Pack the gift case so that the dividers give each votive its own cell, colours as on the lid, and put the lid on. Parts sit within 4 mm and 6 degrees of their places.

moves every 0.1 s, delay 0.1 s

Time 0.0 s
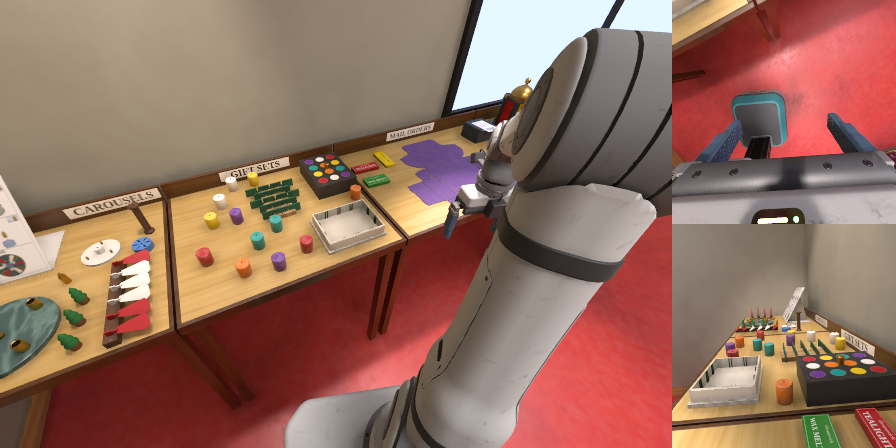C543 R582619370501600501599499514110e546519295

hold
B502500501
B508500504
B516500509
B523500516
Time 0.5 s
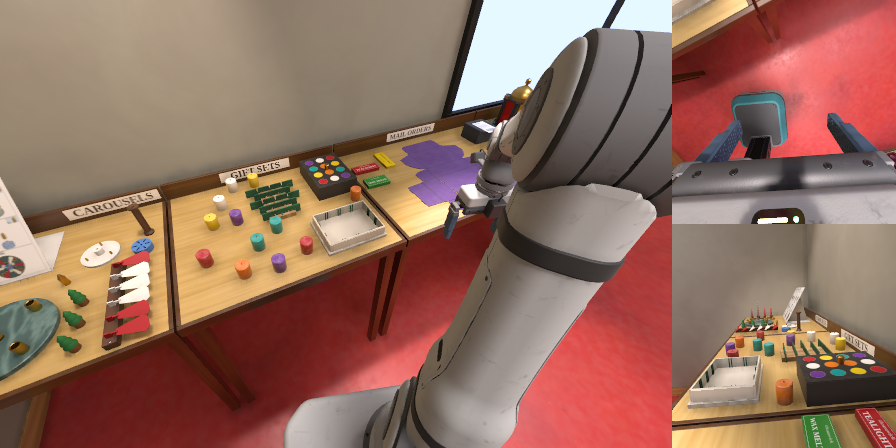C543 R582619370500600501599499514110e546519294

B530501523
B537501529
R499500501 B543502533
B548502536
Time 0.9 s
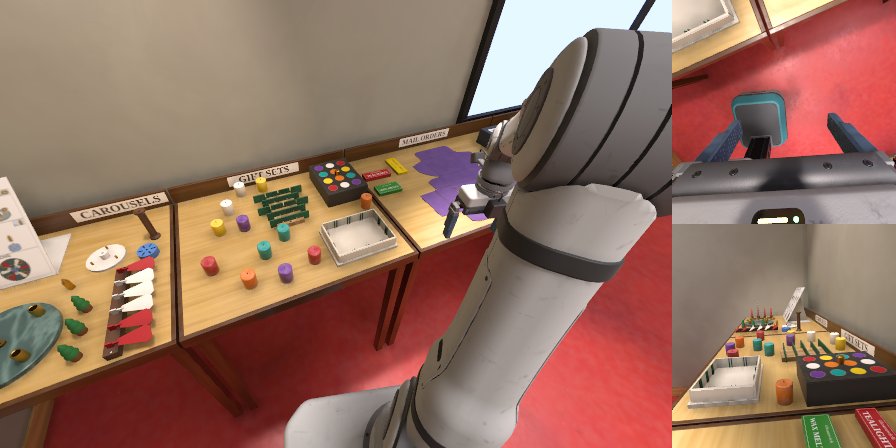C543 R582619370500600501599499514110e546519293

B551502539
B552503540
B552503541
B551504540
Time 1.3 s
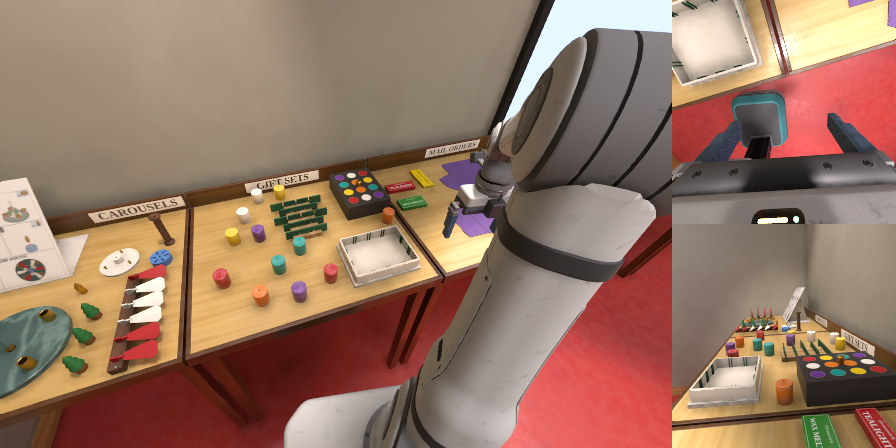C543 R582619370500600501599499514110e546519295

B549505537
B545505533
B541506525
B535506517
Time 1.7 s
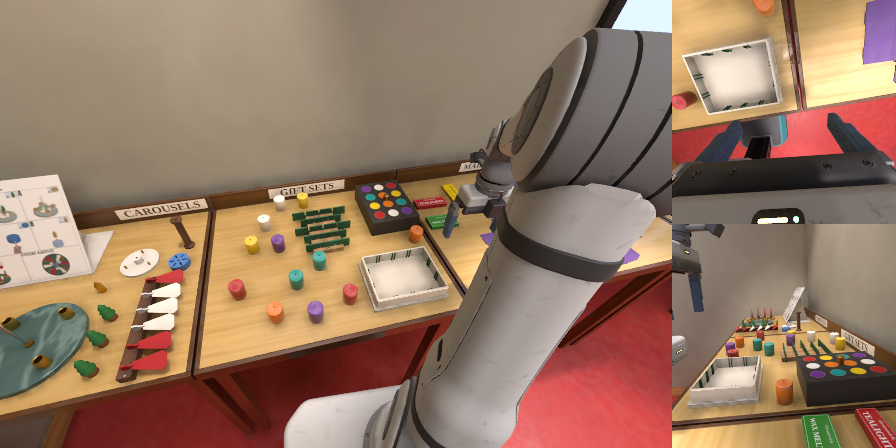C543 R582619370500600501599499514110e546519295

R501500499 B528507508
B520507499
B512508494
hold
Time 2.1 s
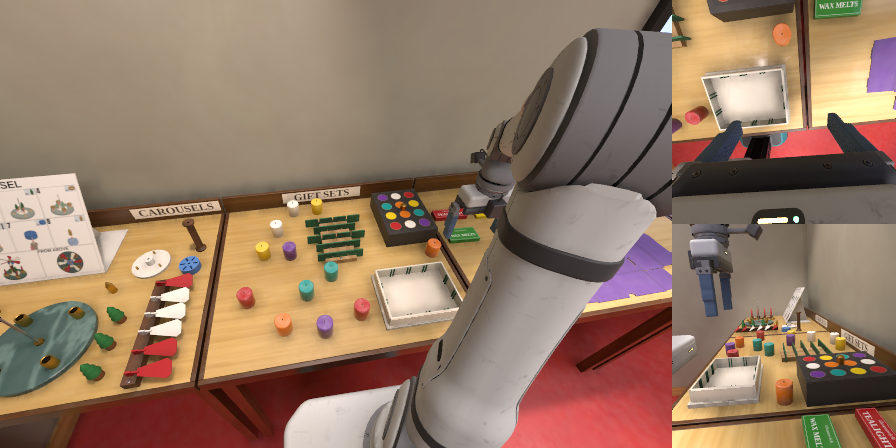C543 R582619370501600501599499514110e546519294

hold
hold
hold
hold
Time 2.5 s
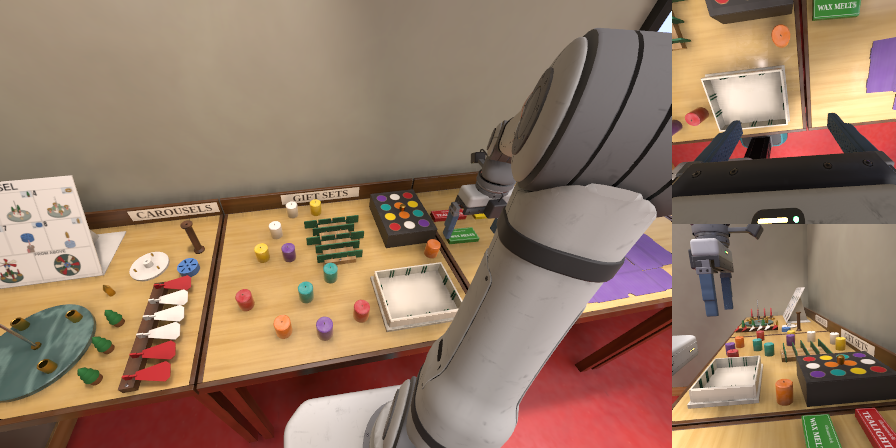C543 R582619370500600501599499514110e546519295

R492505505500495500460 B500500500
R482511511500489500460
R468518520500481500460
R457522527500473500460
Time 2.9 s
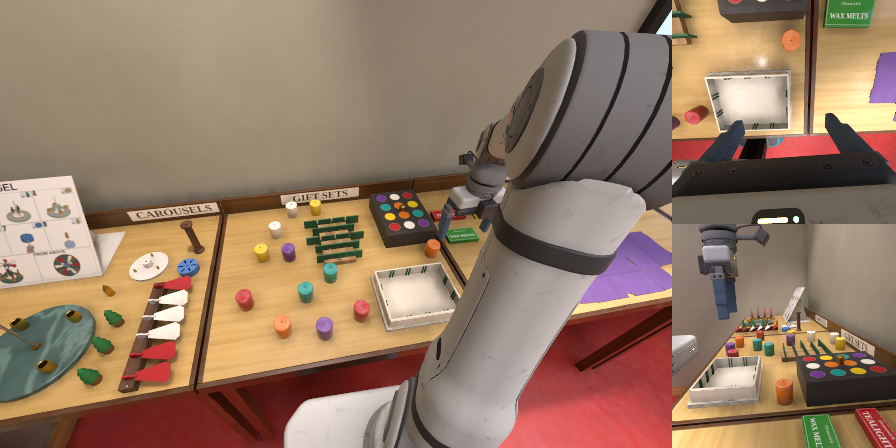C543 R575623375501600501596499529095e545520299

R448525531500467500460
R444527535500465500460
R442528536500464501460
R441528536500463501460
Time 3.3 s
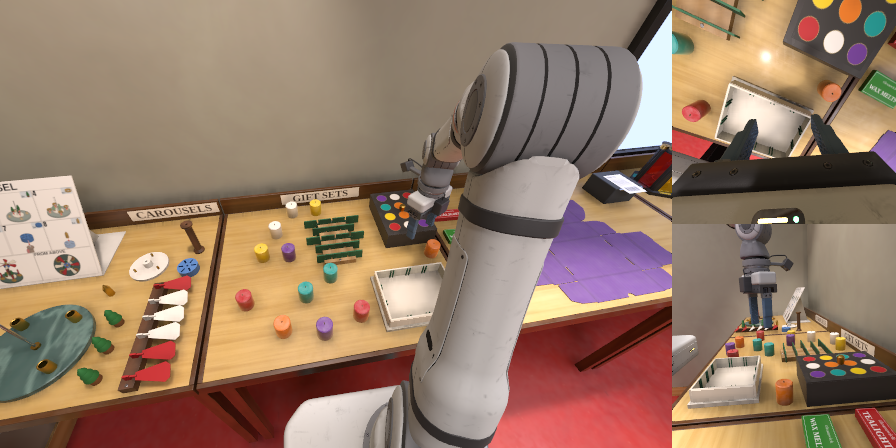C543 R552635389501600500569500572059e540524312

R441528537500463501465
R441528537500463501500
R442528537501464501500
R443528535501465501500
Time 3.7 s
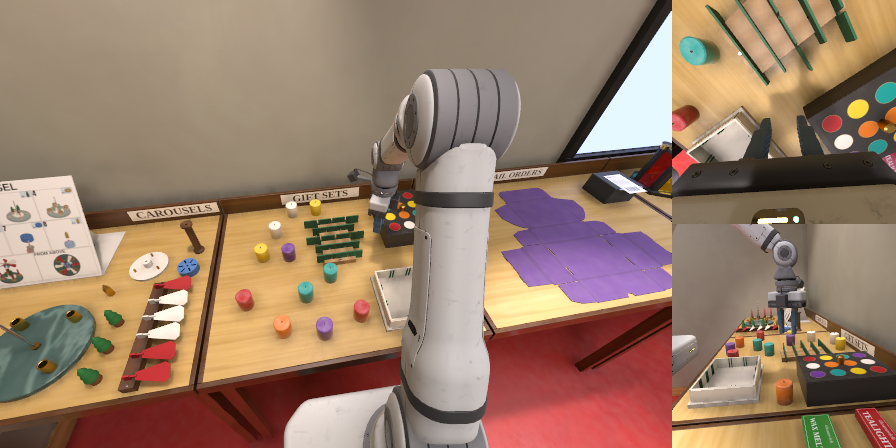C543 R527647404500600500522500597024e531534329

R450528530501469501500
R460528525500475501500
R475524517500484500500
R487520509501491500500
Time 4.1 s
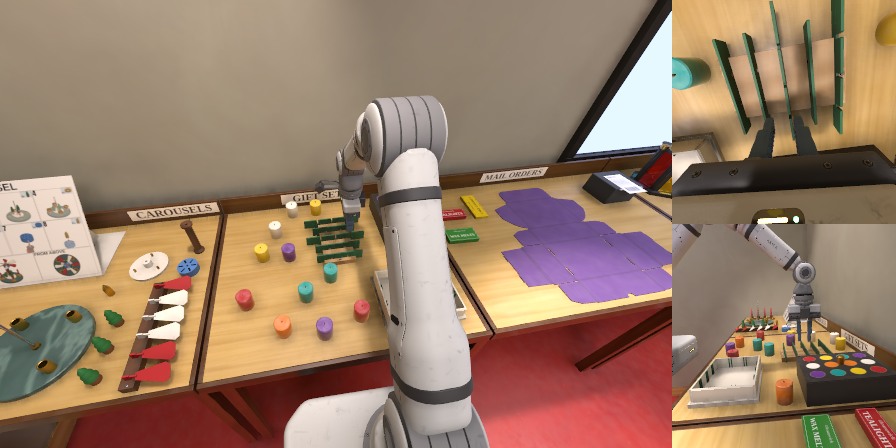C543 R510657414500600499487501599024e523543339

R495511503
hold
hold
hold
hold
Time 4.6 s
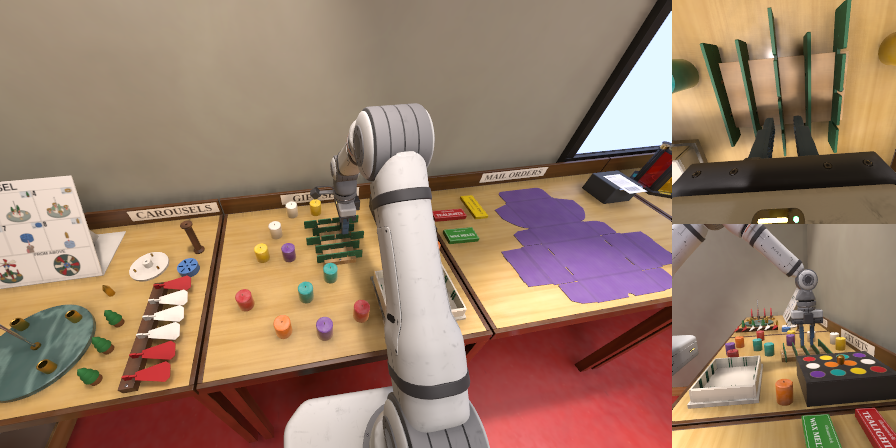C543 R508661416500600500482500598024e521547343

R499500498
R498502497
R498506497
R499511498
R499516499
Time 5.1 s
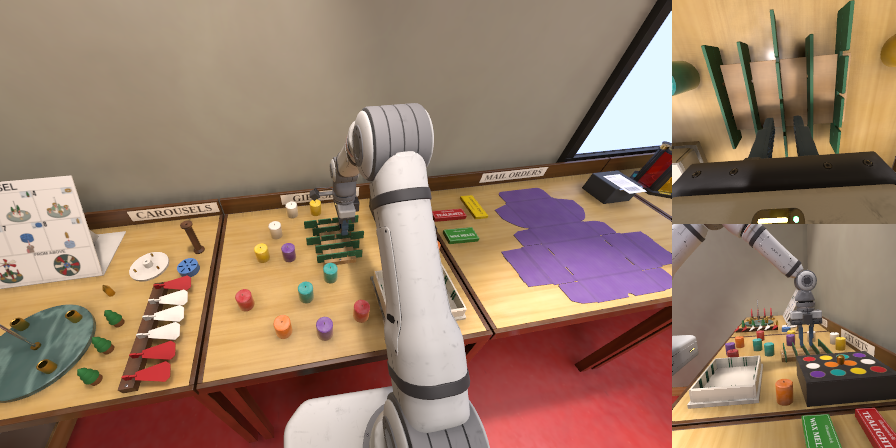C543 R507663415500600500482500598024e521547343

R499517500
R500513499
R500507500500500501476
hold
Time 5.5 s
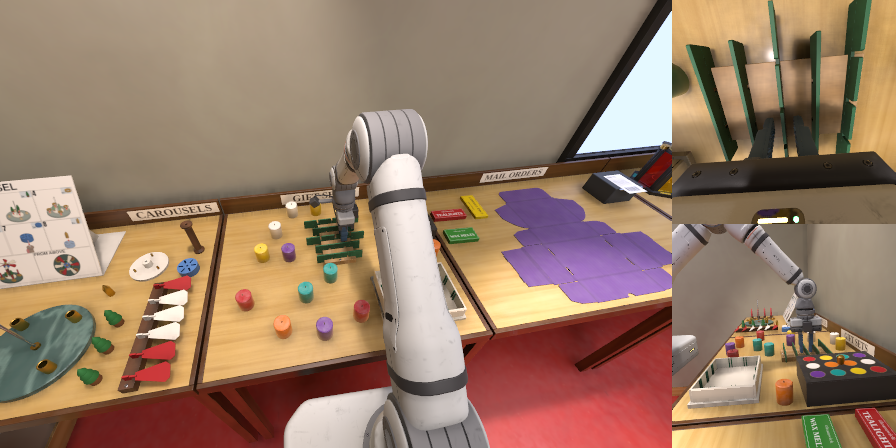C543 R507669414500600500482500598024e520550345

hold
hold
hold
hold
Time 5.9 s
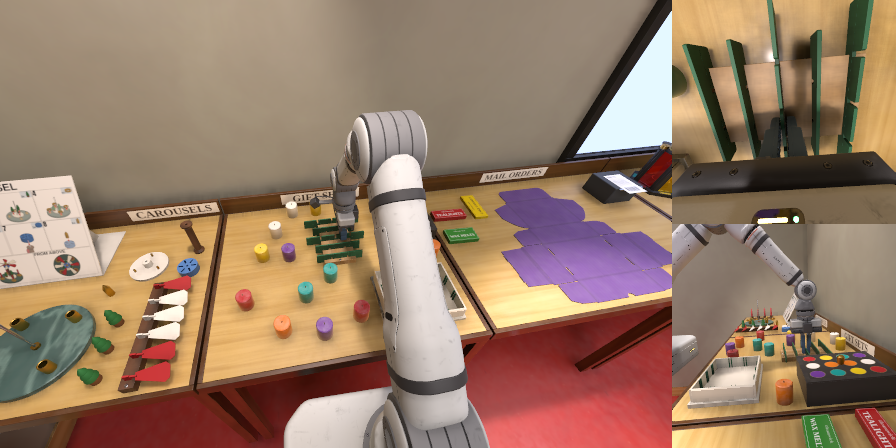C543 R507670415499600500482500598004e520550346

R500499500
R500492499
R501483499
R505476496
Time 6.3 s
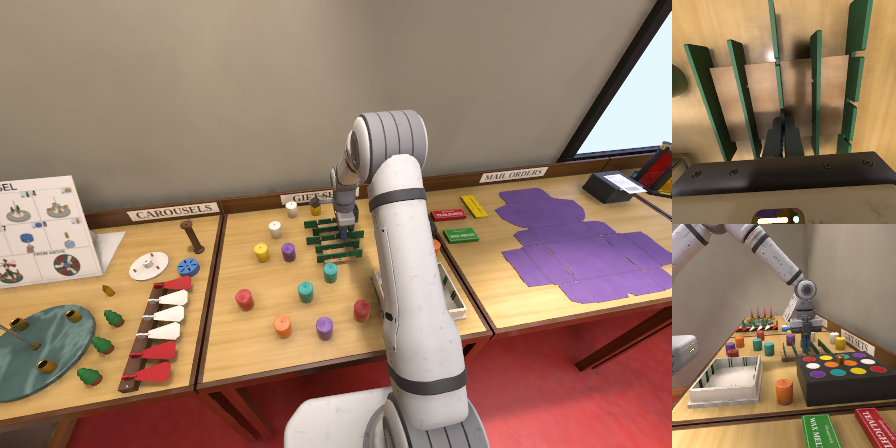C543 R507669414500600500482500598003e520549345

R511474491
R521478481
R531483472499500501500
R542490464
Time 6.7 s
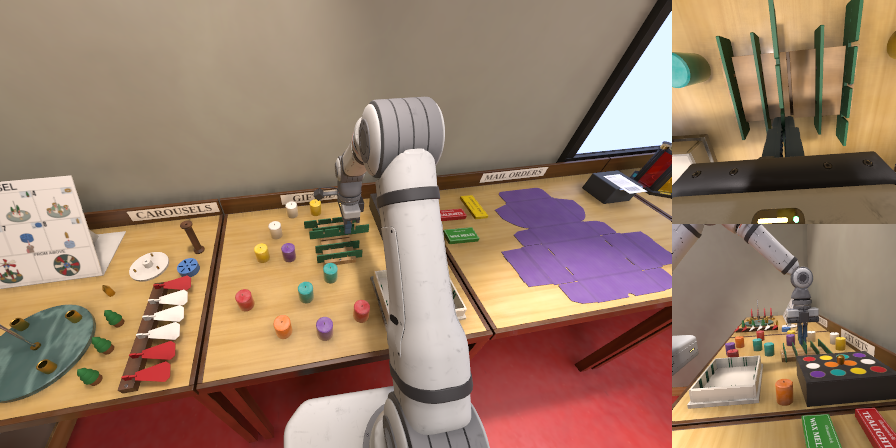C543 R512659410499600500482500598003e524542338

R548494459499500501500
R550496457500500501500
R550496456500500502500
R550497456
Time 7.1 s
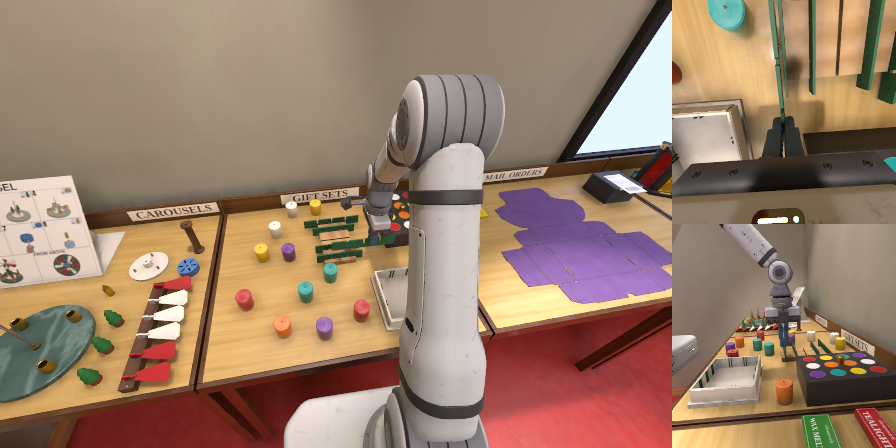C543 R531656394497600500482500598003e534532327

R550498457499501501500
R546500460
R541502464499500501500
R531505473
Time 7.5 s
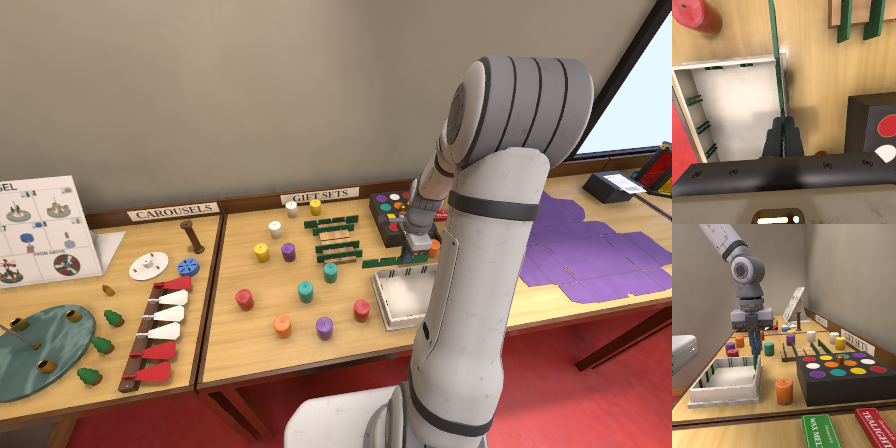C543 R554655374495600500483499599003e545526314

R520506483
R510504492
hold
hold
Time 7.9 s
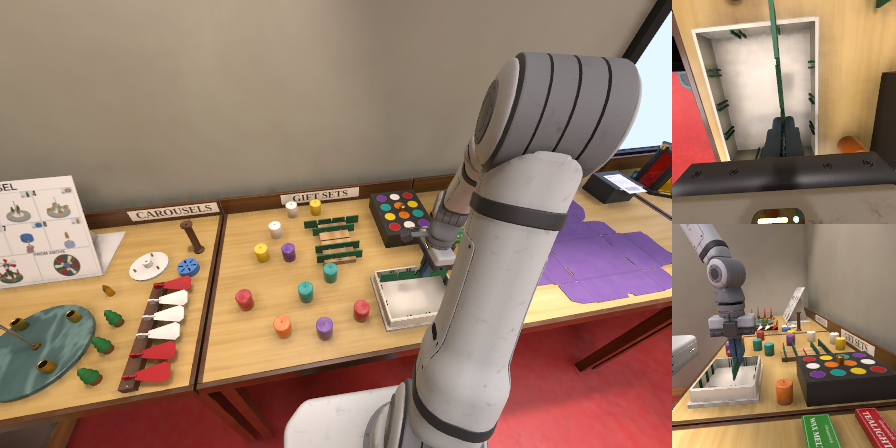C543 R562657367494600499483500599003e548525313

hold
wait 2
R501501500
R503502501500501500500
R503503501
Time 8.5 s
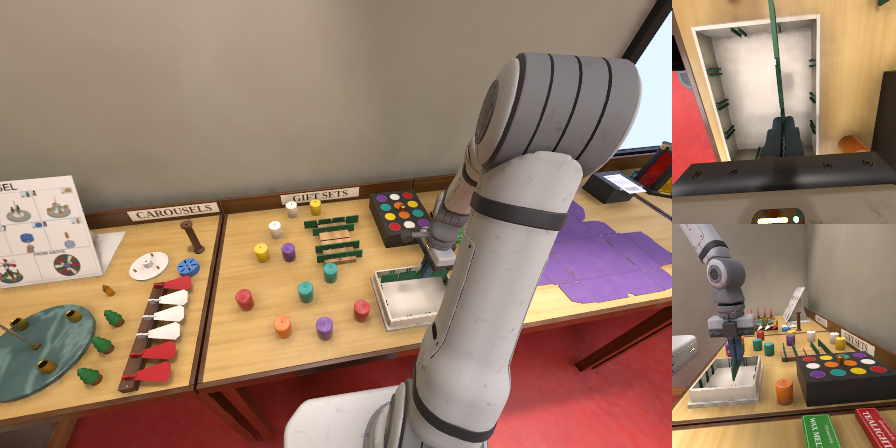C543 R562657367495600499483500599003e548526313

R502503500
R501504500
R501505500
R501505500
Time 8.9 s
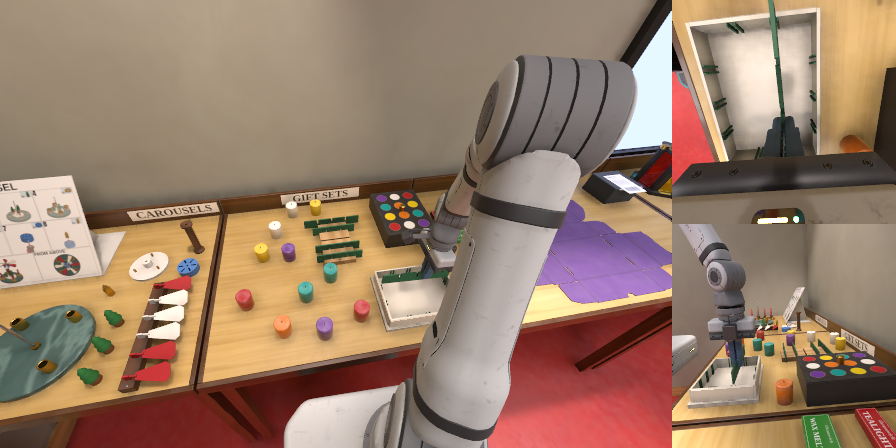C543 R563659368495600499484500599003e549526314

R501505500
R501504500
R501502500500500499500
R501502500501500497500
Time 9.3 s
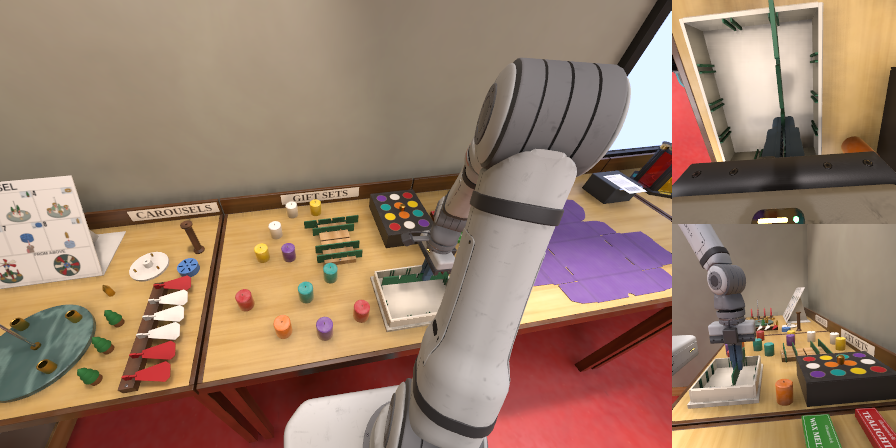C543 R564661368495600499484500599003e549527316

R501502500501500496500
R501503500501500497500
R500503500500500498500
R500504500500500498500
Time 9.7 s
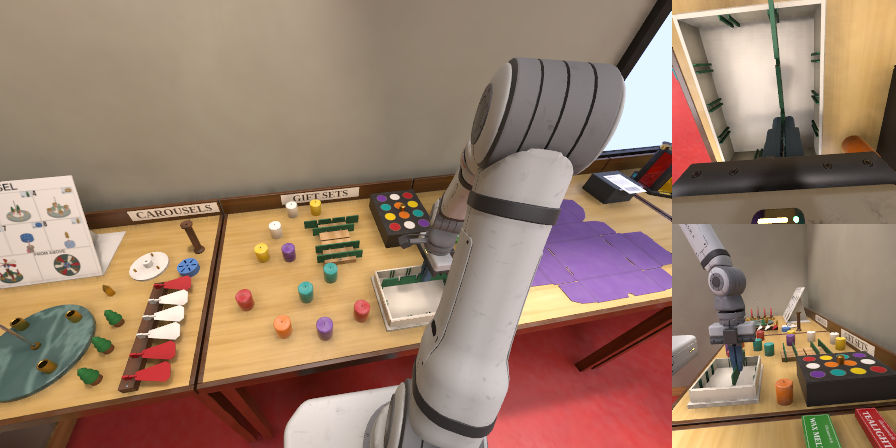C543 R564662368499600500484500599003e549527316

R500505500
R500505500
R500505500
R500506500
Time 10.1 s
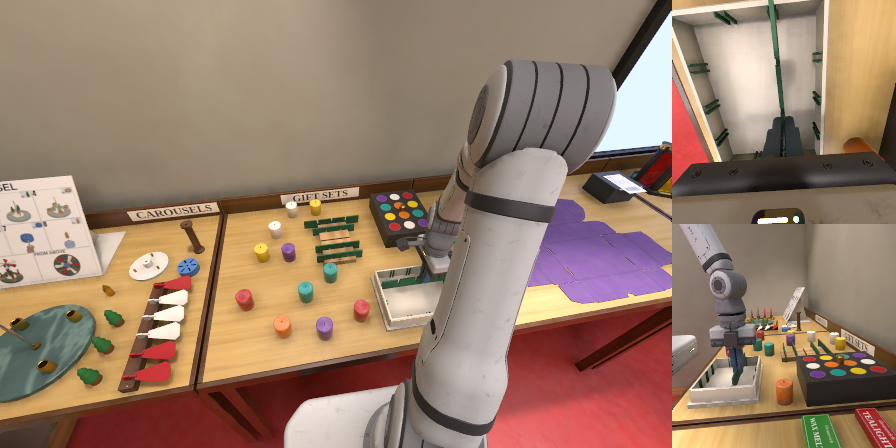C543 R563664368500600500484500599003e548528318

R500506500
R500506500
R500505500
R500505500
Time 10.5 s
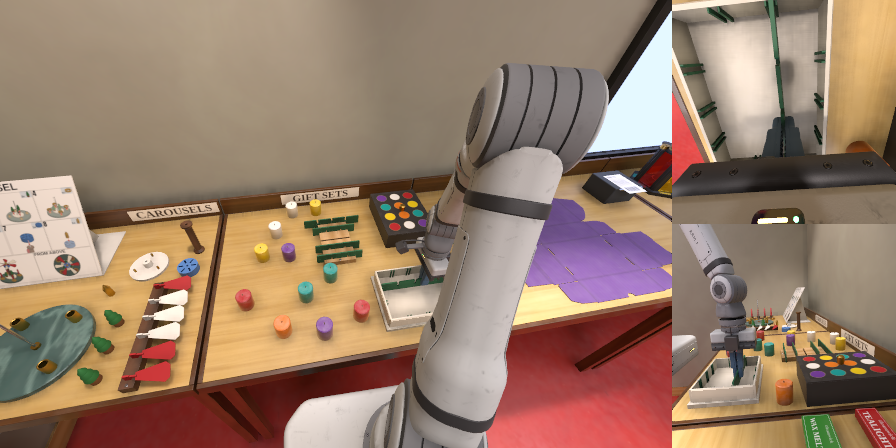C543 R563667368500600500484500599003e549529320

R500505500
hold
R500501500
hold
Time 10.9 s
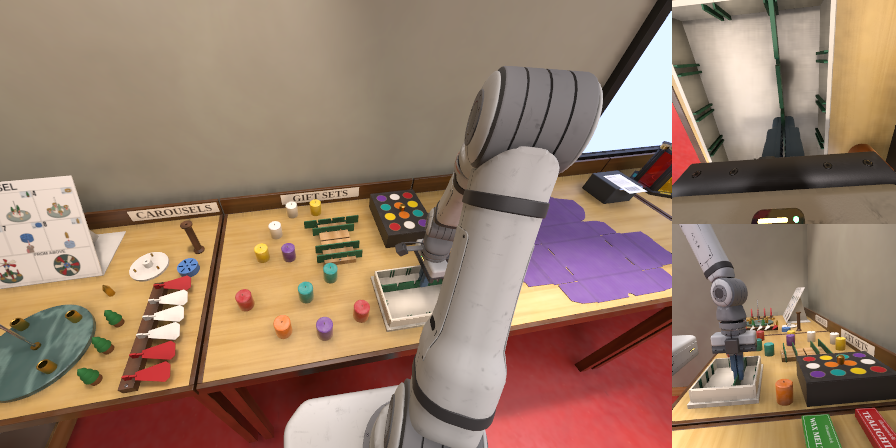C543 R563668368500600500484500599003e549530321

hold
R500500500500500500521
hold
hold
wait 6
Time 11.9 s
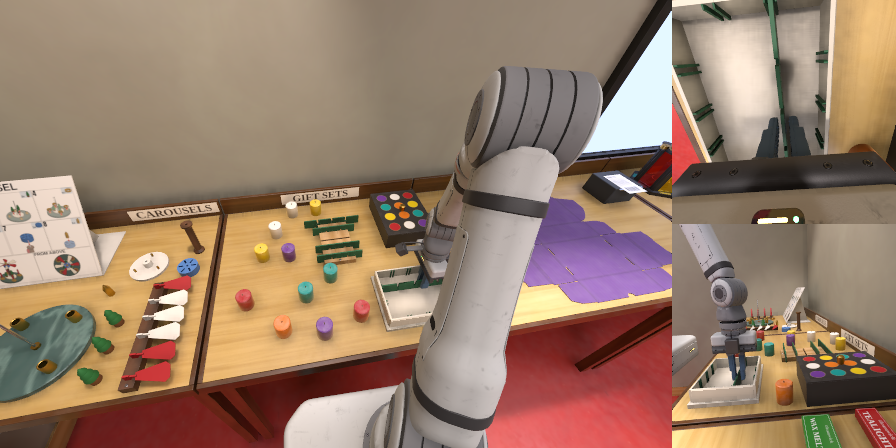C543 R563668368500600500484500599018e549530321

hold
R500496500
R500488500
R496482504
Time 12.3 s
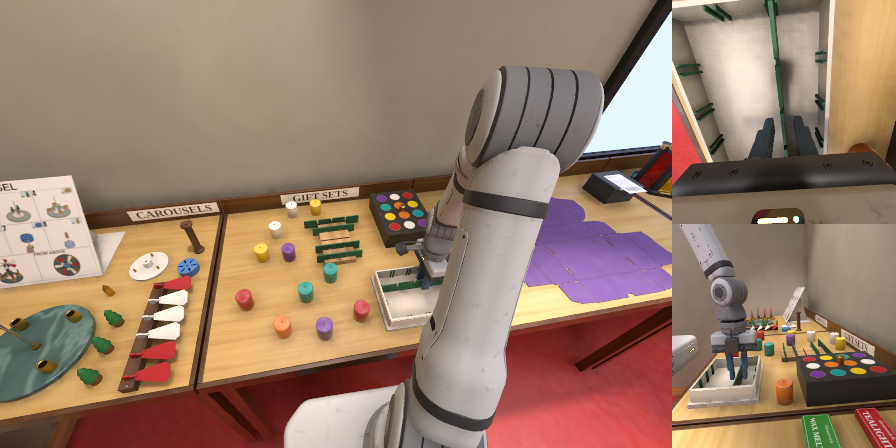C543 R563667368500600500484500599024e549530321

R490481511
R481485521
R472490533
R464495541
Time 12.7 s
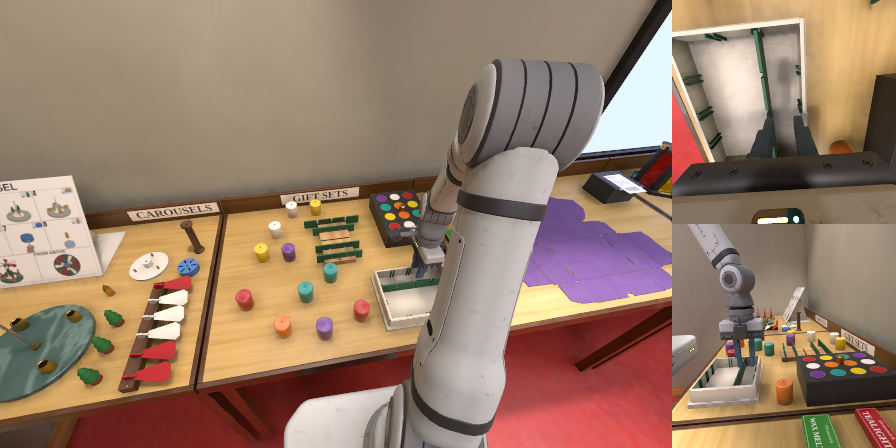C543 R556659376501600500484500599024e544528320

R459499546
R456501549
R456501549
R456502549500499501500
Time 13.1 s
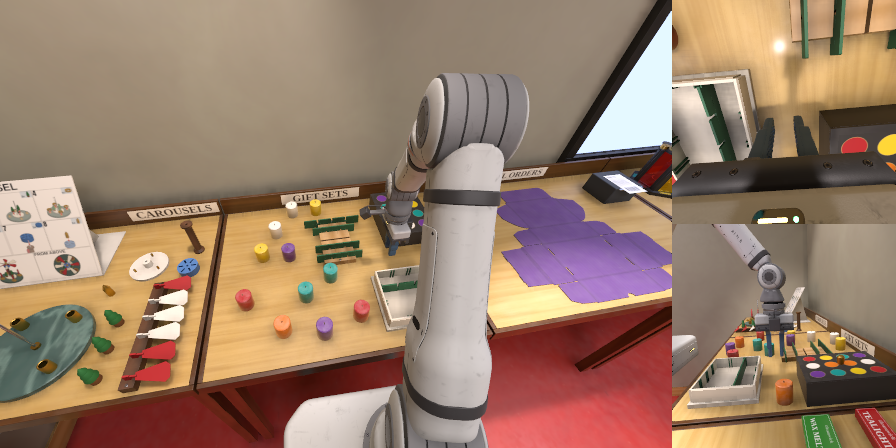C543 R537659397501600500484500599024e536535331

R456502549
R456502550
R456502550
R458502547
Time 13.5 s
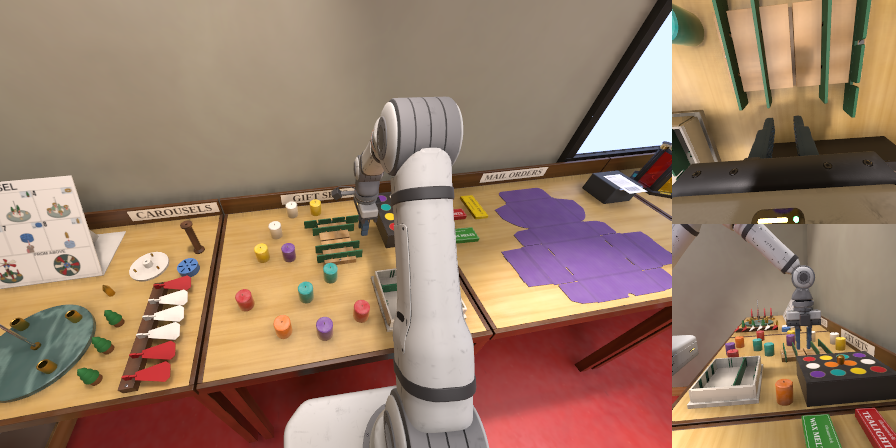C543 R521660415500600499483501599024e529543340

R462502543
R469501535
R478501525
R488501514
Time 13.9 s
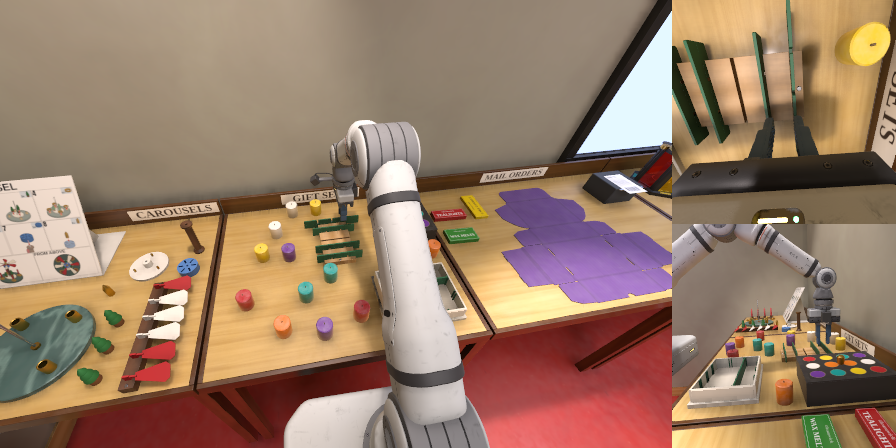C543 R505661433500600499483501599024e520559352

R495500505
hold
hold
R501500500
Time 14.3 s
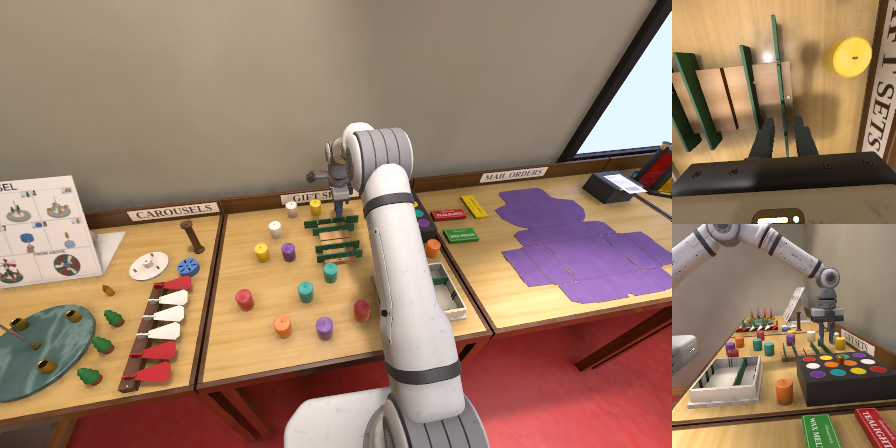C543 R503661434500600500483500599024e519560353

R501504500
R501510500500499500500
R501516499
R501519499
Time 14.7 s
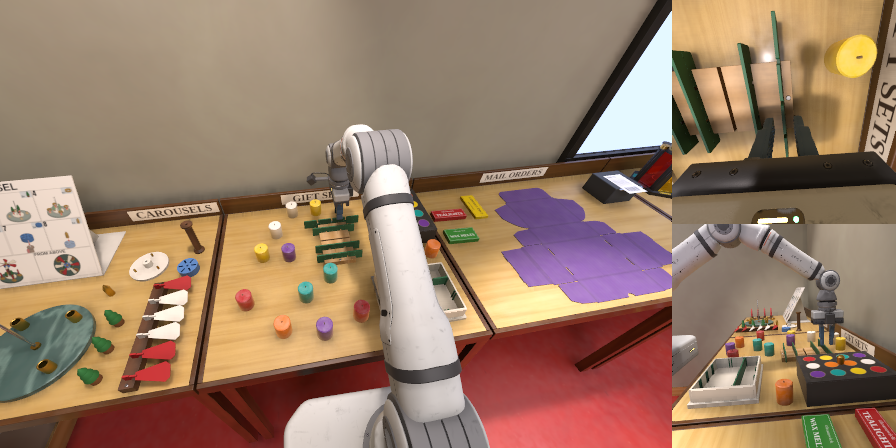C543 R504664434500600500482500598024e519561354

R500516500
R500510500
R500505500501500500476
hold
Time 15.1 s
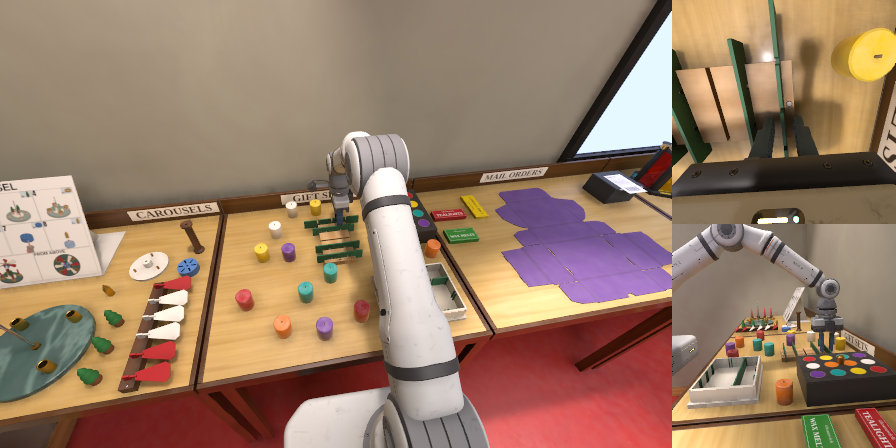C543 R504670434500600500482500598024e519564355

hold
hold
hold
hold
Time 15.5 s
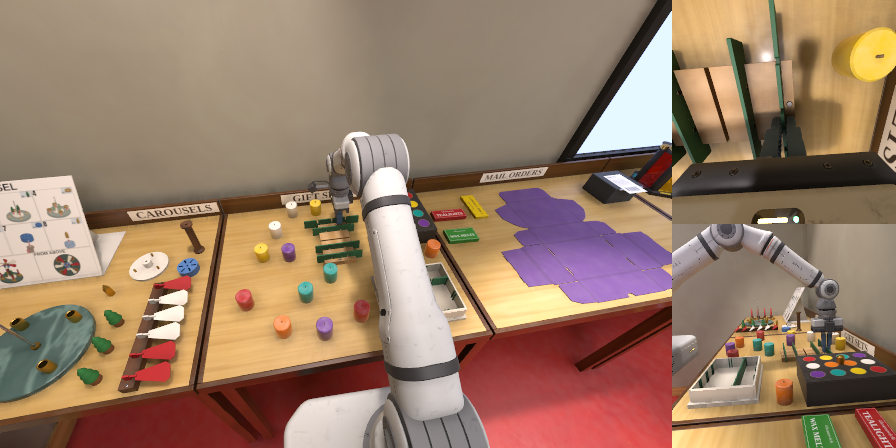C543 R504670434500600500482500598004e519564355

hold
hold
R500495500
R500488500
R502480497
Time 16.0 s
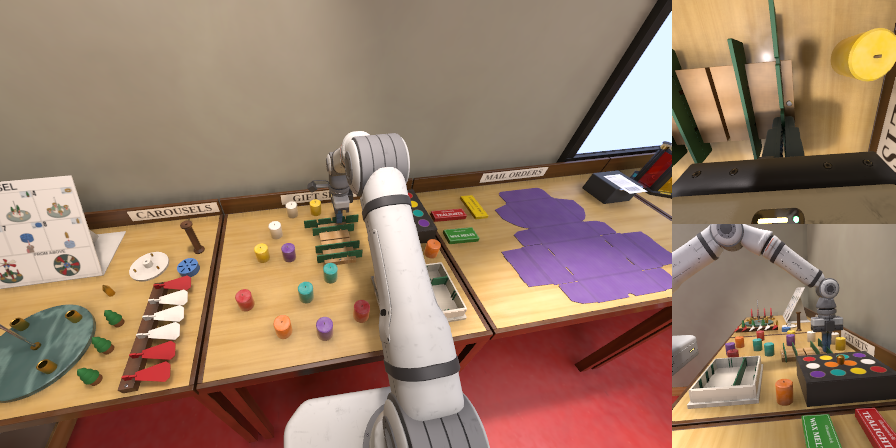C543 R504668434500600500482500598003e519563354

R505475493
R512473485
R520475473499500500500
R529478462499500501500
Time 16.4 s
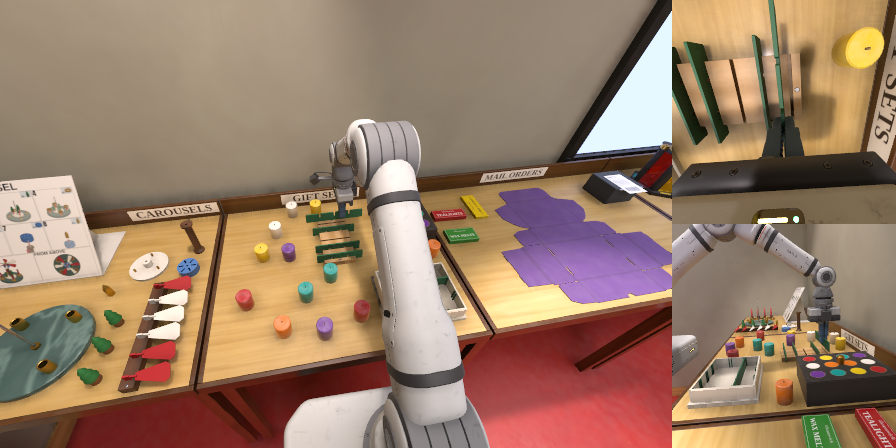C543 R507658429500600501482499598003e520556350

R535481453
R539486448499501501500
R540492447
R540497447499500501500
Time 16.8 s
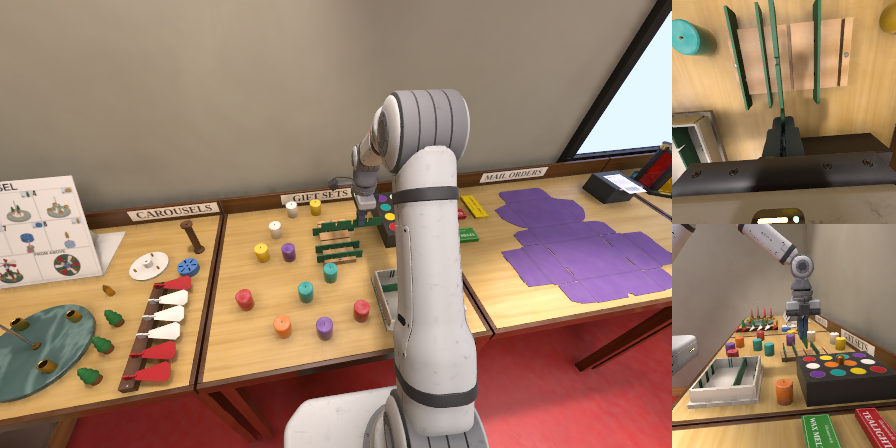C543 R522651410498600500483500599003e528540337

R540501447
R540503447
R540505447499500501500
R540505447
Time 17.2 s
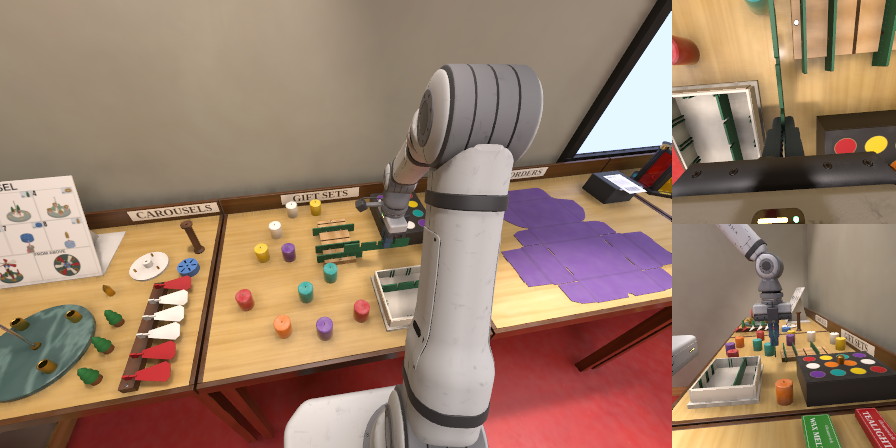C543 R540652387497600500483500598003e536530322

R540505447500501501500
R537505450
R535506454499500500500
R529506463499500500500
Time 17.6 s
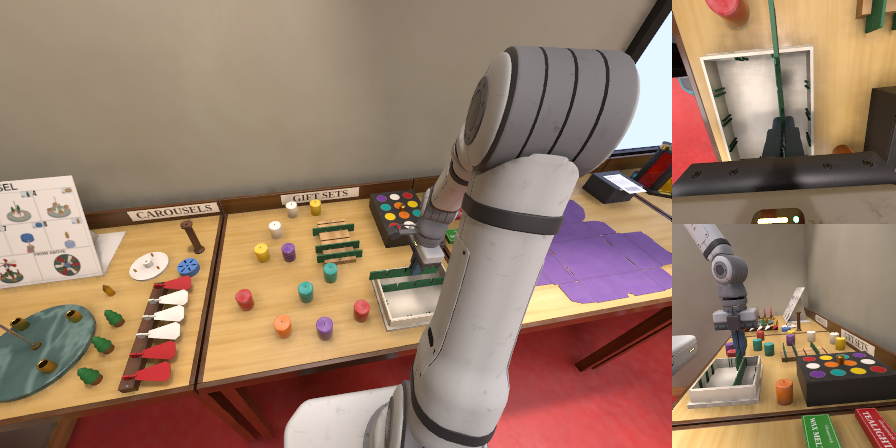C543 R558655363495600500483499599003e545523308

R520506474
R511505485
R505502494
hold
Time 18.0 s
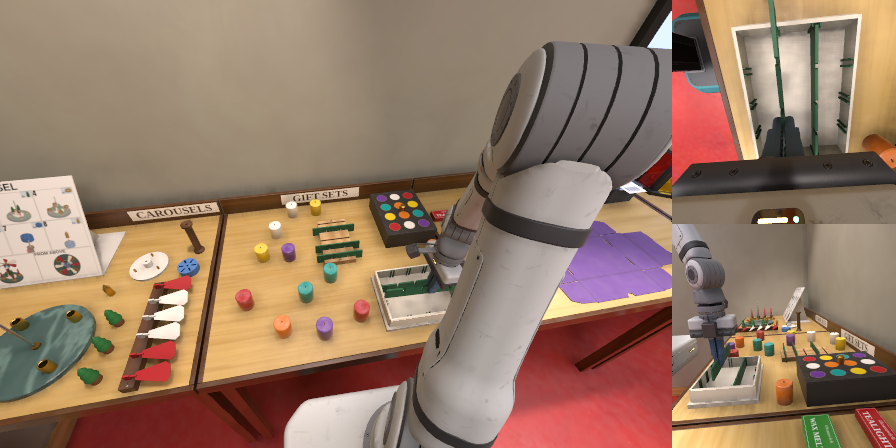C543 R564657355495600499483500599003e548522305

hold
hold
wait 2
R502501500
R504502501
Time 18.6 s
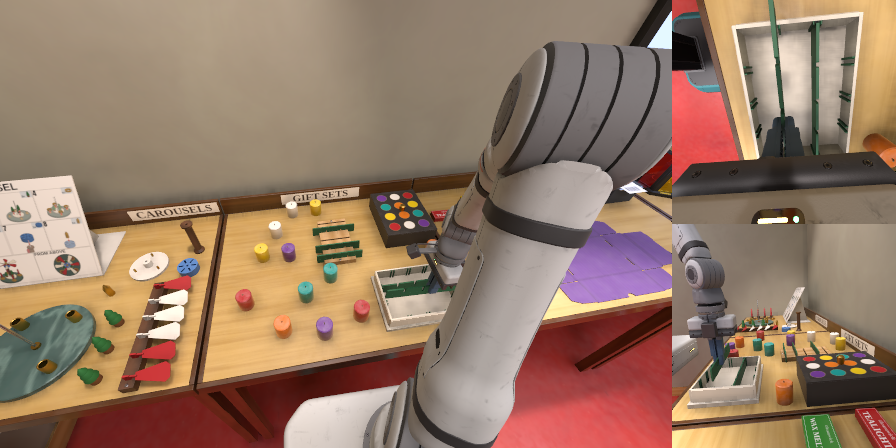C543 R564657355495600499483500599003e548522305

R505502501
R504503500
R502504500
R501505500
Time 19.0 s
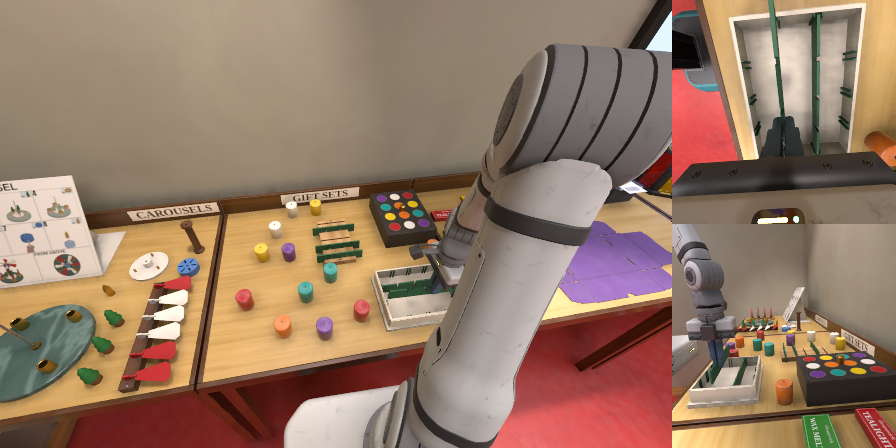C543 R566658355495600499483500599003e549523307

R500505500
R500505500
R501504500
hold
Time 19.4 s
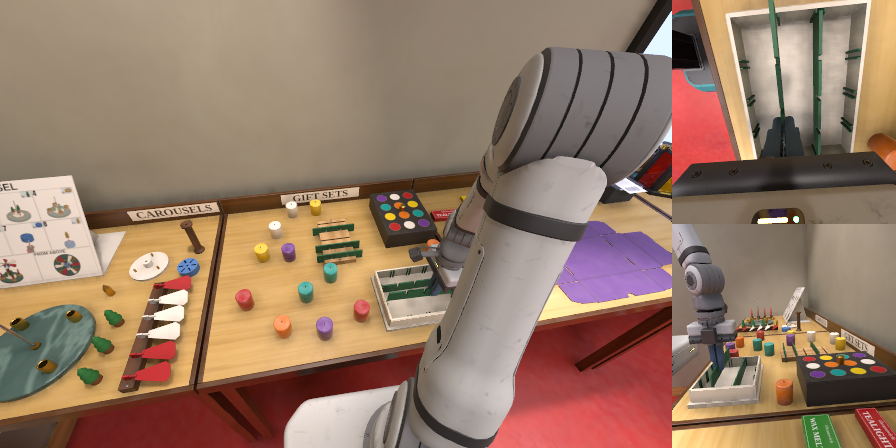C543 R566660355495600499484500599003e550524309

R501502501501500498500
R501503501501500497500
R501503501501500497500
R501503500500500497500
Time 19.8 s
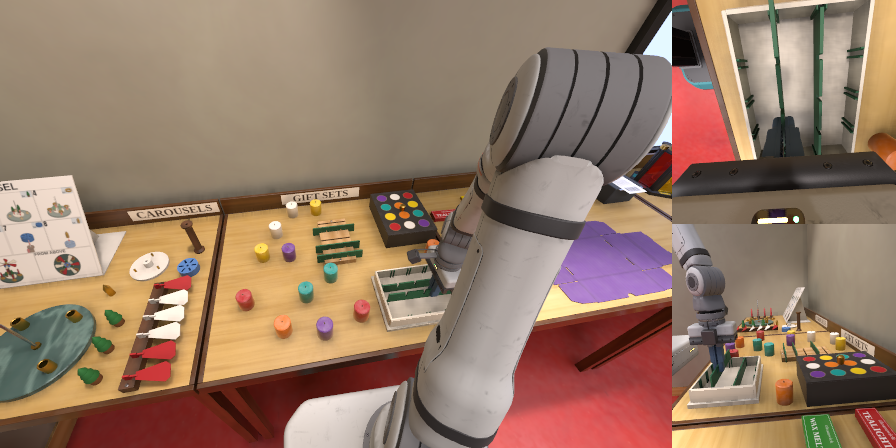C543 R566661356498600500484500599003e550524309

R501504500
R500506500
R500506500
R500505500
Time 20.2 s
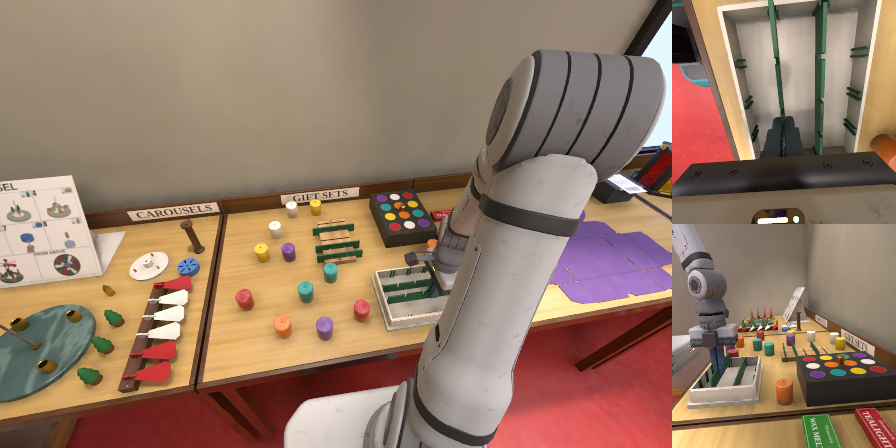C543 R566663355500600500484500599003e549525310

R500505500
R500506500
R500506500
R500505500
